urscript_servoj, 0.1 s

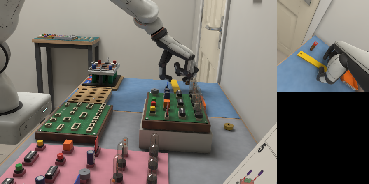R joints -24 19 103 -36 28 35, 671 247 30, 1 0 -100, 100 8 1, 22, tips 24 37 154, 24 97 157, 9 62 106, -14 57 93, -30 55 85. Torso joints 366. Base. Camera 609 -862 338, -8 95 -31, 100 9 4
servoj([-0.4198, 0.3383, 1.7951, -0.6257, 0.4964, 0.6089])
rq_move(215)
set_thumb([0.024, 0.037, 0.154])
set_index([0.024, 0.097, 0.157])
set_middle([0.009, 0.062, 0.106])
set_ring([-0.014, 0.057, 0.093])
set_little([-0.030, 0.055, 0.085])
set_torso([0.366])
set_base([0.000, 0.000, 0.0000])

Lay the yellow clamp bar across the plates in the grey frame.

servoj([-0.4200, 0.3352, 1.8027, -0.6295, 0.4926, 0.6154])
set_thumb([0.024, 0.036, 0.155])
set_middle([0.009, 0.062, 0.105])
set_ring([-0.015, 0.057, 0.093])
set_little([-0.030, 0.055, 0.084])
set_base([0.000, 0.000, -0.0001])
